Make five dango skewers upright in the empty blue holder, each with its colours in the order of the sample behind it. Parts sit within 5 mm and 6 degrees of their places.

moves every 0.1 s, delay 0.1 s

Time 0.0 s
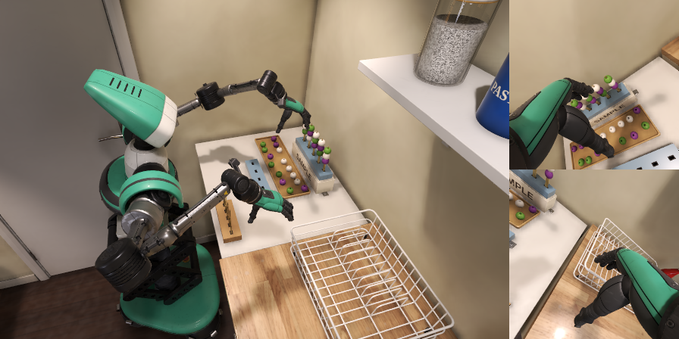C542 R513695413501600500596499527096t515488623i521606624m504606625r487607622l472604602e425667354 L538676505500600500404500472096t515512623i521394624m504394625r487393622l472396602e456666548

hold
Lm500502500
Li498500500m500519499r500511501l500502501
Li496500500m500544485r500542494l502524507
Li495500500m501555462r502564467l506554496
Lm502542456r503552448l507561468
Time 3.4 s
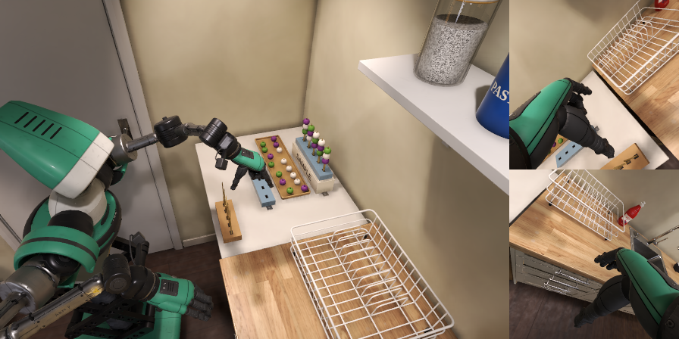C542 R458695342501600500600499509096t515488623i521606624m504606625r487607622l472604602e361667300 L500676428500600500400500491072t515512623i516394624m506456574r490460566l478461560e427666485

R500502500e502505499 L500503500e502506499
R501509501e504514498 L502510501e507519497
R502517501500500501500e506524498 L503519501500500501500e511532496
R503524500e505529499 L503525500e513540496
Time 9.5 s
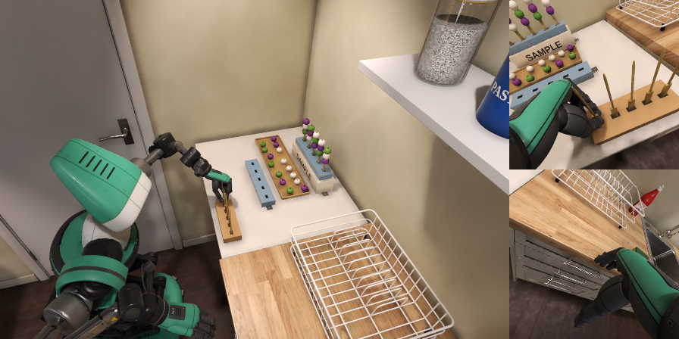C542 R458725342501600500600499509096t515488623i521606624m504606625r487607622l472604602e363705302 L471740473509594467403500474000t515463624i518449626m506456569r490460561l479461555e399730548

L503476500m500500497r500500497l501499498
L509476502
L522484506500499500500
L535494510500497500500m500499498r500499499l500499499
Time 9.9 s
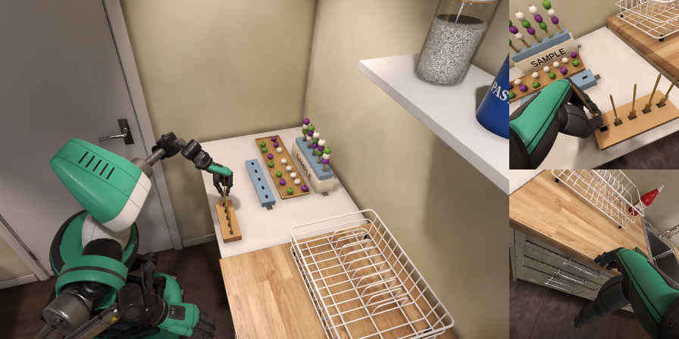C542 R458725342501600500600499509096t515488623i521606624m504606625r487607622l472604602e363705302 L474731474509594467403500474000t515463624i518449625m506456566r490460559l479460553e403728546

L545500512500496500500
L549501513500496499500e519498488
L551502513500496499500m500500499r499499499l500499499
L550502513500496499500
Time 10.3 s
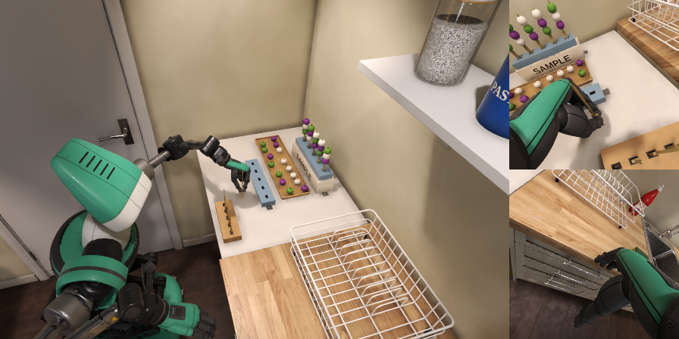C542 R458725342501600500600499509096t515488623i521606624m504606625r487607622l472604602e363705302 L493730479510594468405500469000t515463624i518449625m506455564r491459558l479459552e411728541

L548503513500496499500
L545502512500496499500t502492498r500498499
L535501509500496499500
L523501506
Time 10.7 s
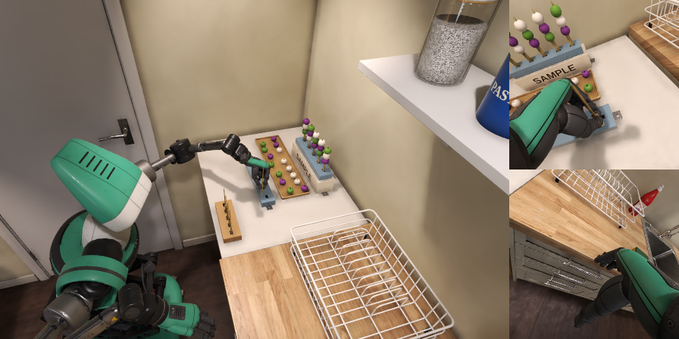C542 R458725342501600500600499509096t515488623i521606624m504606625r487607622l472604602e363705302 L512731485511594468407499465000t515463624i518449625m506456564r490458557l478458552e420728534

L511500504
hold
L500499500
hold
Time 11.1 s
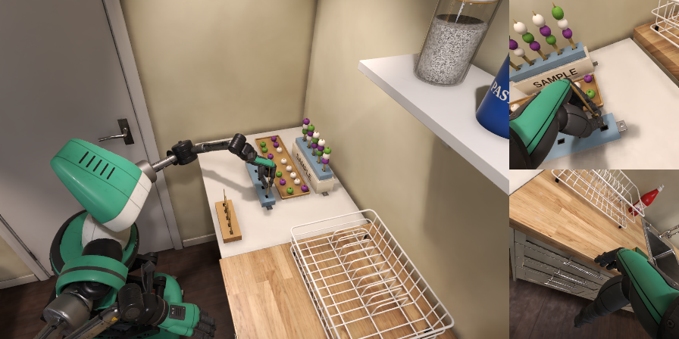C542 R458725342501600500600499509096t515488623i521606624m504606625r487607622l472604602e363705302 L516731486512594468407500463000t516463624i518449625m506456564r490457557l478458552e423728531

hold
L499502500501498499500
L499503499501497499500
L498504499501497499500
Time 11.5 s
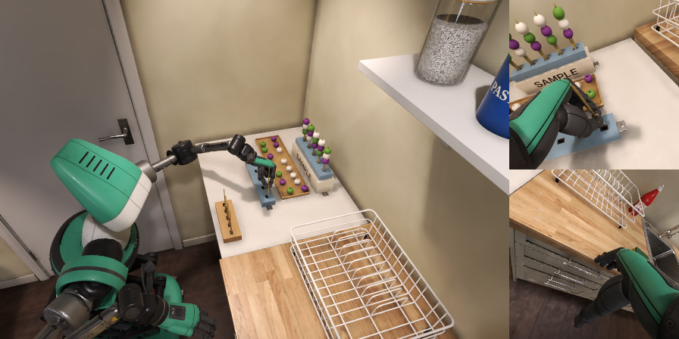C542 R458725342501600500600499509096t515488623i521606624m504606625r487607622l472604602e363705302 L516732486514594469408501461000t516463624i518449625m506456564r490457557l478458552e423728532

L498504498501498499500
L498505499502498499500
L498504499502498499500
L498503500501498500500
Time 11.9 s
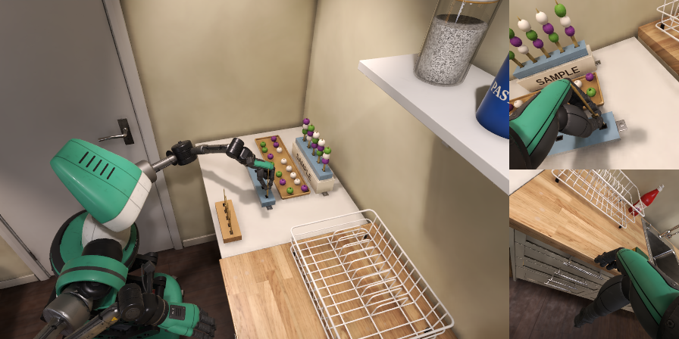C542 R458725342501600500600499509096t515488623i521606624m504606625r487607622l472604602e363705302 L516734485516595472409503459000t516463624i518449625m506456564r490457557l478458552e423729532

L499503500
L500503500
L500503500
L500504500
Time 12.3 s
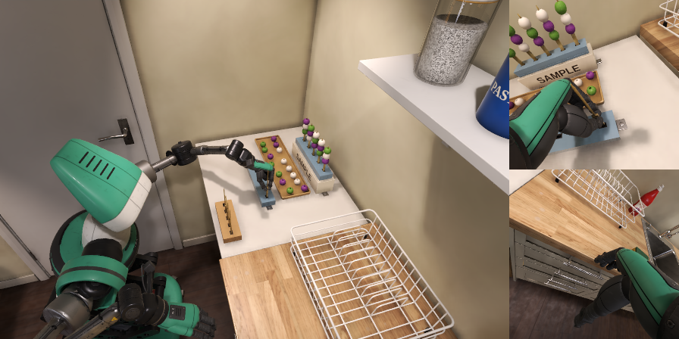C542 R458725342501600500600499509096t515488623i521606624m504606625r487607622l472604602e363705302 L516735485516595472410503457000t516463624i518449625m506456564r490457557l478458552e422729532

L499505500
L499505500
L500505500
L500505500
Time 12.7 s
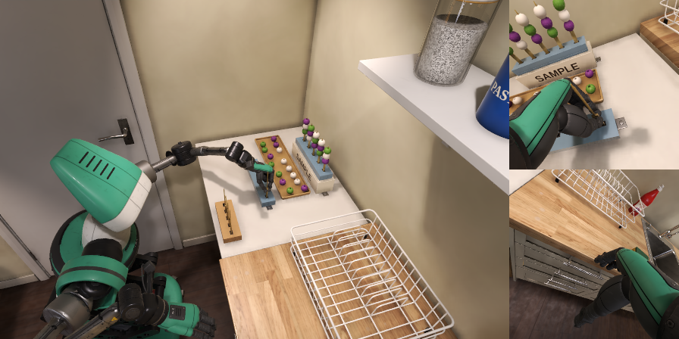C542 R458725342501600500600499509096t515488623i521606624m504606625r487607622l472604602e363705302 L515738485516595472410503457000t516463624i518449625m506456564r490457557l478458552e422730533

L500505500
L500505500e497499503
L500505500t503492497i500508497
hold
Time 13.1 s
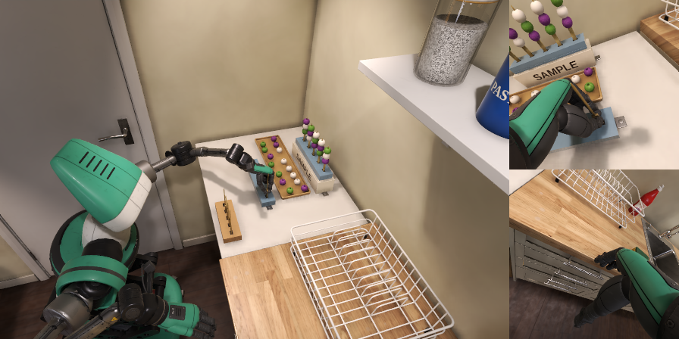C542 R458725342501600500600499509096t515488623i521606624m504606625r487607622l472604602e363705302 L516740485516595472410503457000t516463624i518449625m506456564r490457557l478458552e421731533

L499501500
hold
hold
L500500500t502494498i501506498
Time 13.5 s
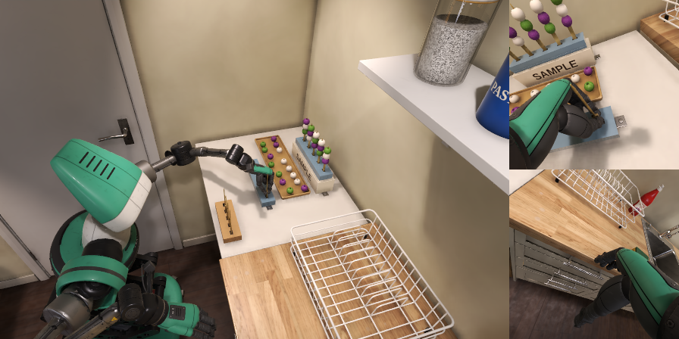C542 R458725342501600500600499509096t515488623i521606624m504606625r487607622l472604602e363705302 L515741485516595472410503457000t516464624i517449625m506456564r490457557l478458552e421731534

L500501500t500498500i500502500
Lt500501500i500499500
Lt500501500i500499500
L500499500t500502500i500498500
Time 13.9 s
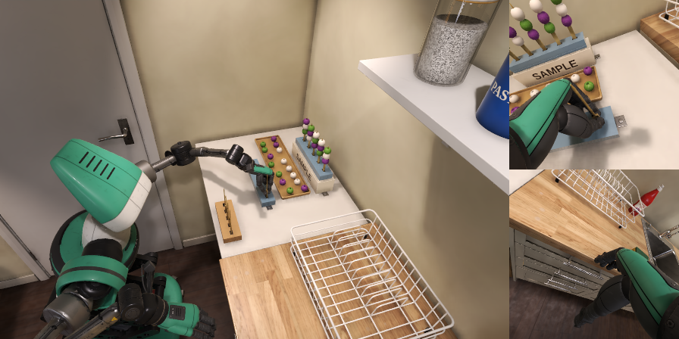C542 R458725342501600500600499509096t515488623i521606624m504606625r487607622l472604602e363705302 L515741485516595472410503457000t516465624i517449626m506456564r490457557l478458552e421731534

L499497502t500501499i499495500
L497494508t500504500i498489500m500500502r500501501l500501501
L497492516500500499500t500511500i498479499m500501505r500502504l500502503
L507494523500500498500t500516500i498475499m500501507r500501503l500501502
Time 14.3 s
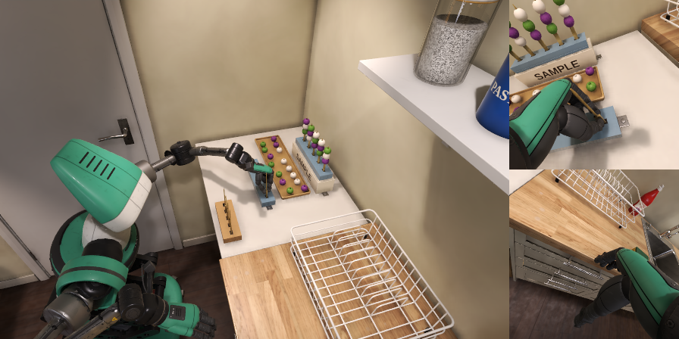C542 R458725342501600500600499509096t515488623i521606624m504606625r487607622l472604602e363705302 L515739487516595472410503457004t516469624i516445626m506456565r490458557l478459552e420730534

L520497526501500497500t499518500i499479500r500502504l501501505
L534500525502499495500t500511500m500499504r500501506
L544502522502499493500t500504500m500500504r500501505l500501504
L550503518503500493500t500499500r500499503l500501502
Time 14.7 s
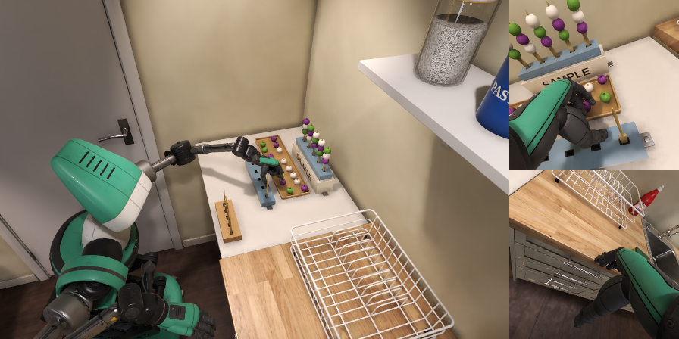C542 R458725342501600500600499509096t515488623i521606624m504606625r487607622l472604602e363705302 L525739498521594474410509457033t515487624i515421625m506456572r490460563l479460557e420730534

L551503513503500493500r500500502l500500502e523495475
L550502506503499493500e523493471
L547502502502499493500i500501500l500500501e524493467
L537501499502499494500e519494470
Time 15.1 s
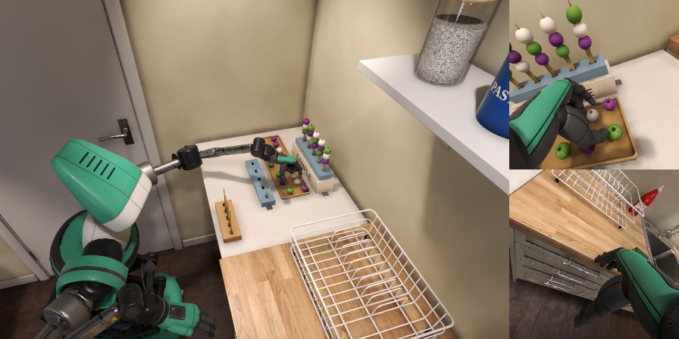C542 R458725342501600499600499509096t515488623i521606624m504606625r487607622l472604602e363705302 L546740503529593477411518458032t515485624i515421625m506457574r490460566l479460559e430729524

L525501498
L512500498501499497500
L504500499
hold
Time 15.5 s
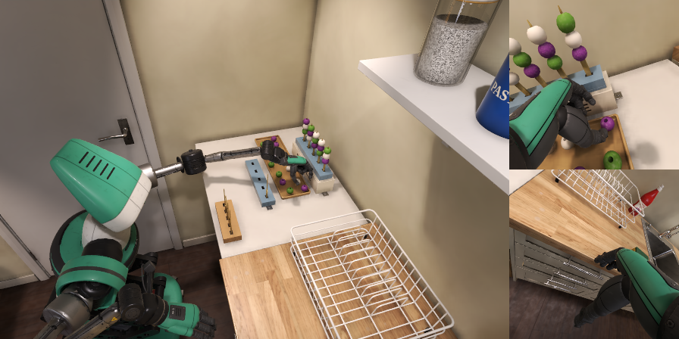C542 R458725342501600500600499509096t515488623i521606624m504606625r487607622l472604602e363705302 L555740503534592479412522457031t515485624i515421625m506457574r490460566l478461560e436726514

hold
L501505497t500497500i500503500
L502511495t500495500i500505500
L503517494i500505500
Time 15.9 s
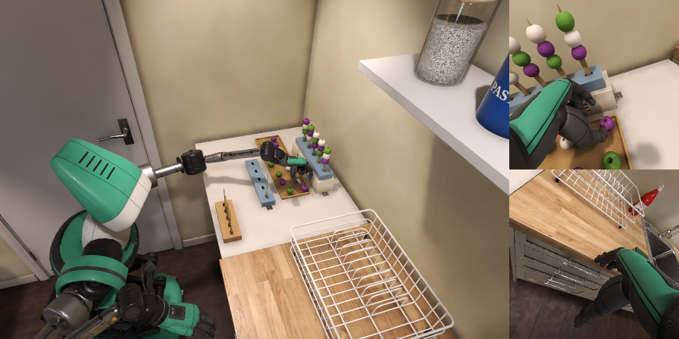C542 R458725342501600500600499509096t515488623i521606624m504606625r487607622l472604602e363705302 L555742502534592479413523457029t515484624i515423625m506457574r490460566l478461560e436727514

L502518495t500496500i500505500
L501517497t500496500i500505500
L500513499t500496500i500505500
Lt500496500i500506500
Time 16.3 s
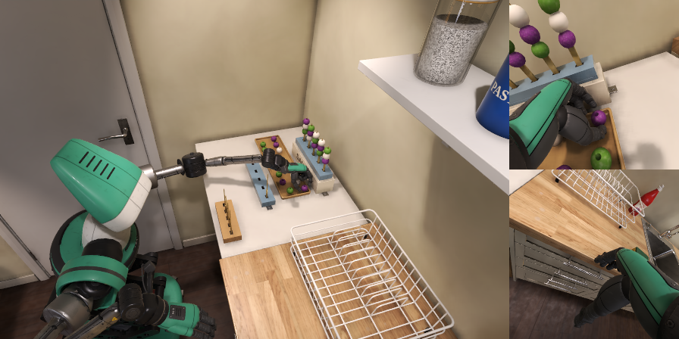C542 R458725342501600500600499509096t515488623i521606624m504606625r487607622l472604602e363705302 L556748501534592479413523457022t515480624i515428626m506457574r490460566l478461560e436730514

L499502500t500496500i500506500
Lt499496500i500506500
Lt499496500i500503500
Lt499498500i500501499
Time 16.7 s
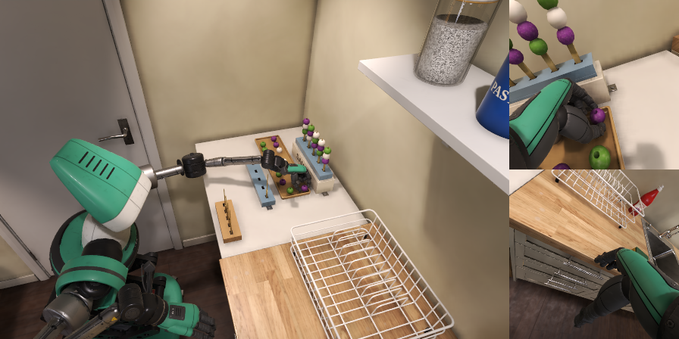C542 R458725342501600500600499509096t515488623i521606624m504606625r487607622l472604602e363705302 L556750501534592479413523457015t516475625i515433626m506457574r490460566l478461560e436731514

Lt500497499i501507498m500500499r500500499l501500499
Lt500494498i501510497m500500497r500500497l501500497
L500499500
L500491500i501510498m500500497r500500497l501500497
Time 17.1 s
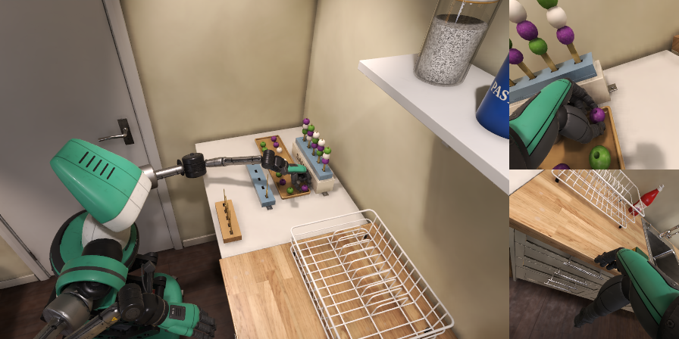C542 R458725342501600500600499509096t515488623i521606624m504606625r487607622l472604602e363705302 L556750501534592479413523457013t516473624i515434625m507457572r490460564l479461558e436731514

L498481500m500500497r500500497l500500498
L492467498m500500497r500500497l500500498
L483460497t500495499i500505499m500500497r500500497l500500498
L471461495t500496499i500503499r500499498l500499498e487490523
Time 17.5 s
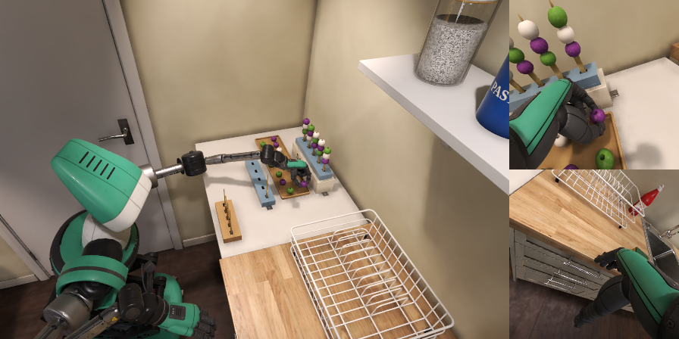C542 R458725342501600500600499509096t515488623i521606624m504606625r487607622l472604602e363705302 L554741500534592479413523457013t515474624i515436625m507456569r490460561l479461555e436729514

L462465494l500499499e483492528
L458468493r499498500l500499500e480494528
L456468492t501495499i501505499
L456470492t501494499i501506499
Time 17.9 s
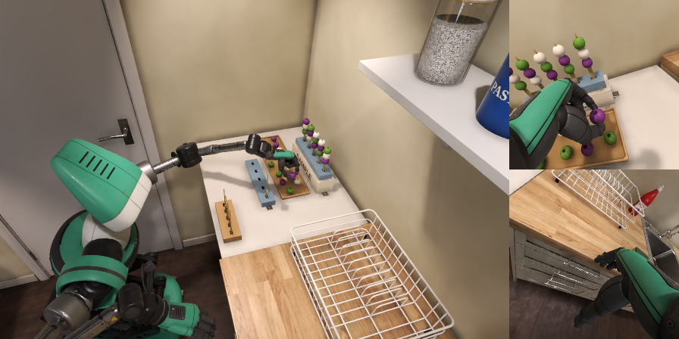C542 R458725342501600500600499509096t515488623i521606624m504606625r487607622l472604602e363705302 L541728498535591479413524457013t515474624i515436625m507456567r490459559l479460554e429725524

L457469492m500499499r500500499
L458471492t501493499i501507498m500499498r500499499l500500499
L460472493t500493499r500499498
L469478494l500499499
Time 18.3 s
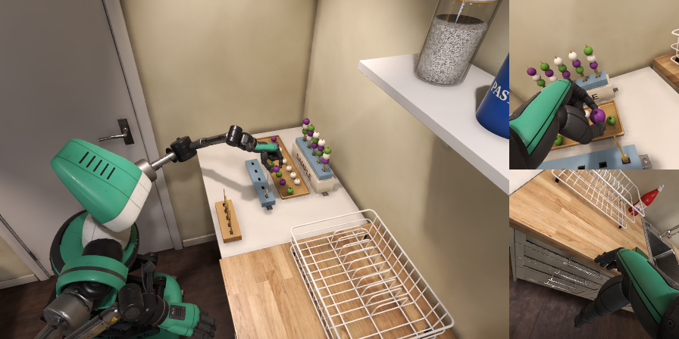C542 R458725342501600500600499509096t515488623i521606624m504606625r487607622l472604602e363705302 L521714494535591479413524457013t516474624i515436625m507456566r490458559l478459554e423723532

L479485496m500500499
L490493497
Lt500494499i500504499l501500500
L500499500t500495499i500503499m500500501r500501501l501501501
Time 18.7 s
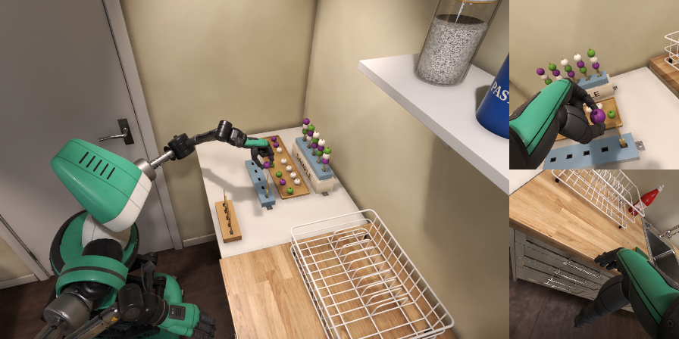C542 R458725342501600500600499509096t515488623i521606624m504606625r487607622l472604602e363705302 L514709492534592479413523457013t516474624i515436625m507456565r490458558l478459553e420721534

Lm500500502
Lr500501502
Lm500501502l500500501
L500500496500500501500e501496499
L502501488499500502500
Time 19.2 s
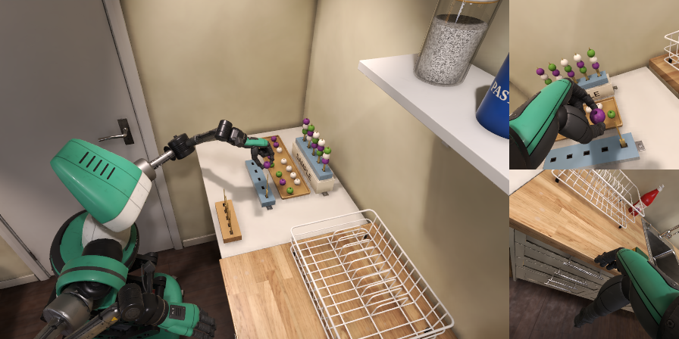C542 R458725342501600500600499509096t515488623i521606624m504606625r487607622l472604602e363705302 L514709492534592479413523457013t516474624i515435625m507456567r490459560l478459554e420721534

L503501483498500502500
L502501484
L500502490
L500504495
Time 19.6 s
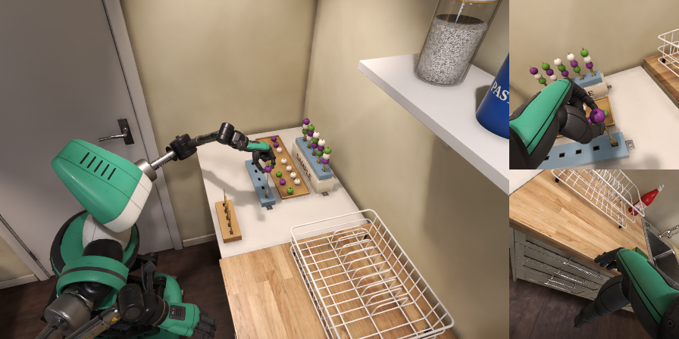C542 R458725342501600500600499509096t515488623i521606624m504606625r487607622l472604602e363706302 L515710486532592477412520457013t515474624i515435625m507457567r490459560l478459554e423720531

L500505499
L500505501
L500508501
L499513500
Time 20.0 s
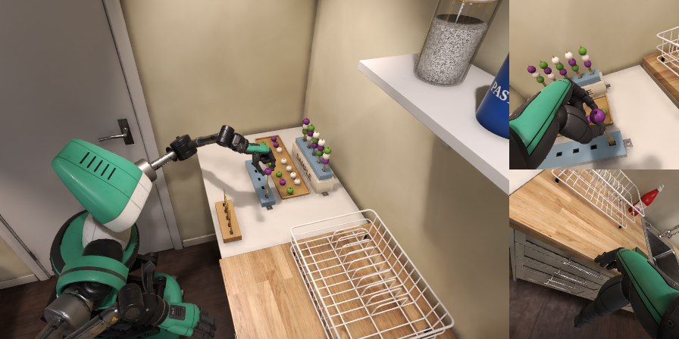C542 R458725342501600500600499509096t515488623i521606624m504606625r487607622l472604602e363706302 L515712486532592477412520457013t515474624i515435625m507457567r490459560l478459554e423721531

L499520500
L500527500
L500533500
L500534500e491512508
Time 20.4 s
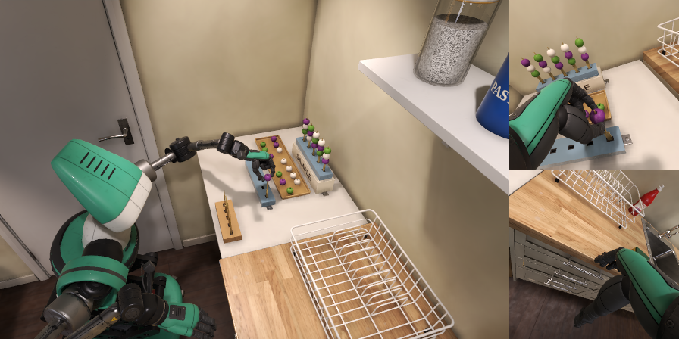C542 R458725342501600500600499509096t515488623i521606624m504606625r487607622l472604602e363706302 L515720486532592477412520457013t515474624i515435625m507457567r490459560l478459554e421725533

L499530500
L499522500
L499514500
L500506500
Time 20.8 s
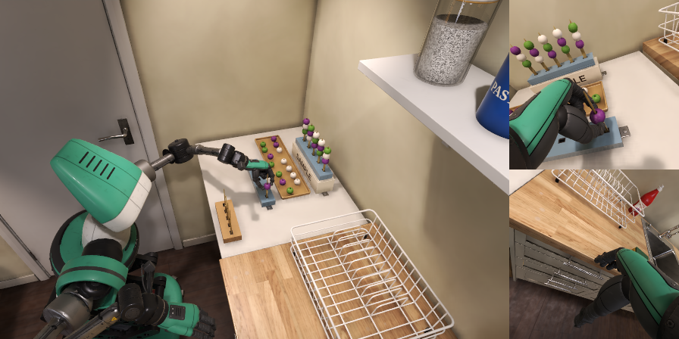C542 R458725342501600500600499509096t515488623i521606624m504606625r487607622l472604602e363705302 L515732486532592477412520457013t515474624i515435625m507457567r490459560l478459554e418729536

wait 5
L500499500
hold
hold
hold
Lt501498500i500502500
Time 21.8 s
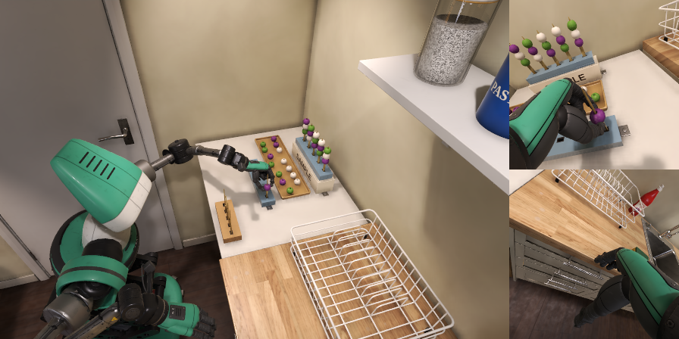C542 R458725342501600500600499509096t515488623i521606624m504606625r487607622l472604602e363705302 L515733486532592477412520457013t515474624i515435625m507457567r490459560l478459554e418730536

L500501500t500501500i500501500
Li500499500
Lt500502500i500498500
L499498501t500502500i500497500
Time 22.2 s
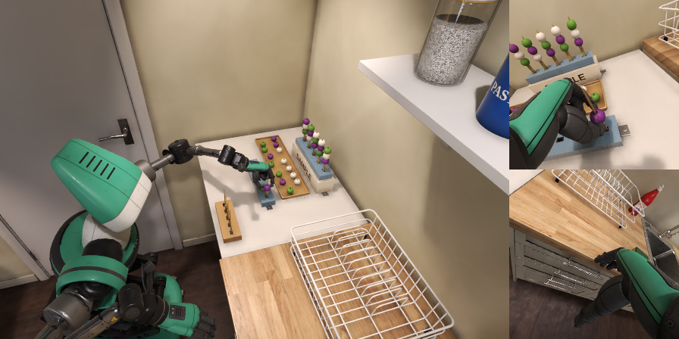C542 R458725342501600500600499509096t515488623i521606624m504606625r487607622l472604602e363705302 L515734486532592477412520457015t516476624i515435625m507457567r490459560l478459554e418730536

L498496502t500503500i500497500
L495494509t500508500i500491500m500500502r500500502l500500502
L494494517t500508500i500490500m500499503r500501503
L501496524500498500500m499500505r500501504
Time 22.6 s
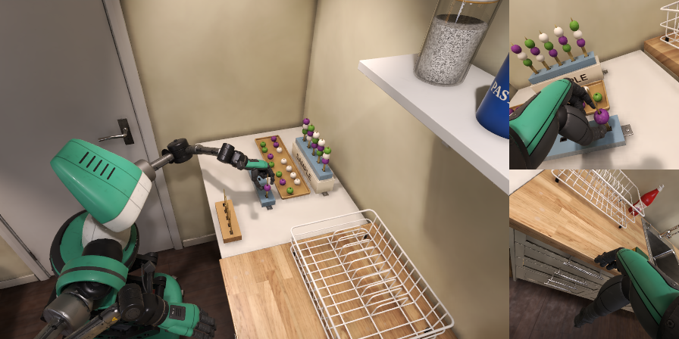C542 R458725342501600500600499509096t515488623i521606624m504606625r487607622l472604602e363705302 L514733487532592477412520457021t516479624i515430625m507457568r490459561l478459555e417730537

L512499527499496501500i500496500m499500504r500501503l500500502
L528505526499493502500m500500503r500500502
L540510524499491503500m500500502r500500502e518497485
L547513523499491503500
